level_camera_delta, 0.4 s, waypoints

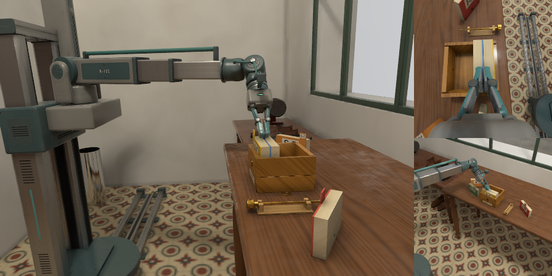R 153 170 789, 0 75 -66, -100 1 1, 2. Camera 1090, -1 22 97, 100 5 0

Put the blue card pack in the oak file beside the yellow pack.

R500501500500500500510
